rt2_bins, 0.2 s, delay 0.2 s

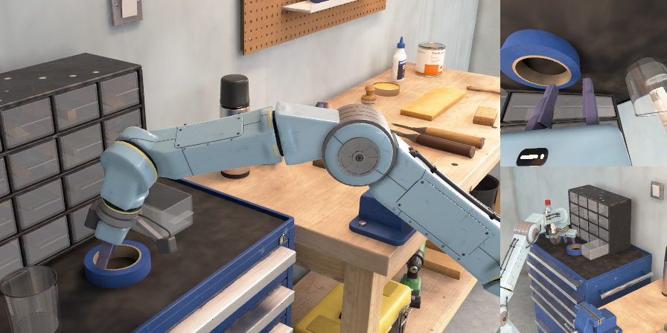R 669 358 58, 31 17 -94, -51 86 -1, 40. Base. Camera -22 890 606, 54 -73 -41, -80 -60 0

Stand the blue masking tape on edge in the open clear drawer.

0 129 127 116 128 128 128 113 128 128 128
